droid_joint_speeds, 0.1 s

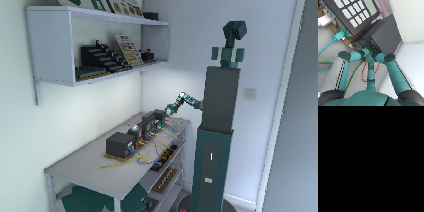R joints -62 23 77 42 -95 27, 224 520 961, 2 72 -69, 89 30 33, 8, tips 0 -15 151, -7 -4 138, -13 8 151. Torso joints 795. Base. Camera -1651 -214 1671, 88 37 -30, 40 -91 4

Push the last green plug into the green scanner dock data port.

[0.01, 0.01, 0.03, 0.00, -0.03, 0.02, 0.93, 0.000, 0.000, 0.000, 0.000, 0.000, 0.000, 0.000, 0.000, 0.000, 0.000, 0.000, 0.000, 0.00]
